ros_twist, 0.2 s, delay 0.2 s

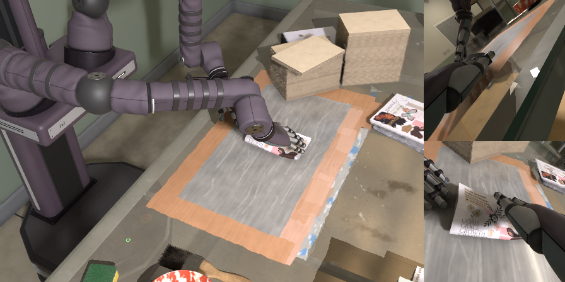R 724 61 807, -25 0 -97, 45 88 -12, 32, tips 61 118 83, 27 159 109, 4 172 116, -18 161 111, -41 133 100. L 541 208 749, 31 -23 -92, -72 57 -39, 32, tips 61 -118 83, 27 -160 110, 5 -171 116, -19 -162 111, -41 -136 96. Camera 1140 -850 1748, -40 63 -66, 87 49 -6

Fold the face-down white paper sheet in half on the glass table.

right_twist: {linear: {x: 0.000, y: 0.000, z: 0.000}, angular: {x: 0.00, y: 0.00, z: 0.00}}
right_gripper: {position: 0.030}
right_thumb: {thumb_x: 0.000, thumb_y: 0.000, thumb_z: 0.000}
right_index: {index_x: 0.000, index_y: 0.000, index_z: 0.000}
right_middle: {middle_x: 0.000, middle_y: 0.000, middle_z: 0.000}
right_ring: {ring_x: 0.000, ring_y: 0.000, ring_z: 0.000}
right_little: {little_x: 0.000, little_y: 0.000, little_z: 0.000}
left_twist: {linear: {x: -0.005, y: 0.002, z: 0.003}, angular: {x: 0.00, y: 0.00, z: 0.00}}
left_gripper: {position: 0.031}
left_thumb: {thumb_x: 0.000, thumb_y: 0.000, thumb_z: 0.000}
left_index: {index_x: 0.000, index_y: 0.000, index_z: 0.000}
left_middle: {middle_x: 0.000, middle_y: 0.000, middle_z: 0.000}
left_ring: {ring_x: 0.000, ring_y: 0.000, ring_z: 0.000}
left_little: {little_x: 0.000, little_y: 0.000, little_z: 0.000}
